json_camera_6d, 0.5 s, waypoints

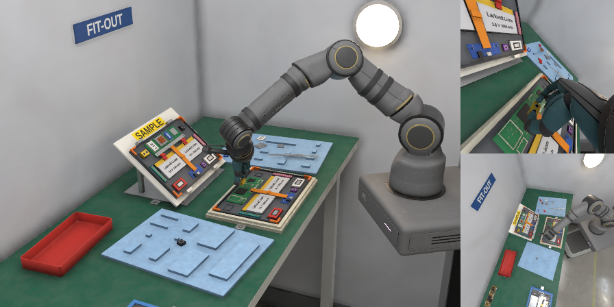R 29 76 1579, -4 90 42, 33 -39 86, 12, tips 14 21 91, 14 55 92, 5 37 53. Base. Camera 764, -3 -91 -41
{"arm": {"position": [0.029, 0.076, 1.579], "rotation": [-0.944, -0.174, 0.281, 0.328, -0.390, 0.860], "gripper": 0.012, "thumb": [0.014, 0.021, 0.091], "index": [0.014, 0.055, 0.092], "middle": [0.005, 0.037, 0.053]}, "base": [0.000, 0.000, 0.000]}

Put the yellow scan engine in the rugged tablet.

{"arm": {"position": [-0.004, 0.123, 1.515], "rotation": [-0.910, -0.209, 0.359, 0.414, -0.380, 0.827], "gripper": 0.000, "thumb": [0.014, 0.026, 0.089], "index": [0.016, 0.050, 0.090], "middle": [0.005, 0.037, 0.053]}, "base": [0.000, 0.000, 0.000]}
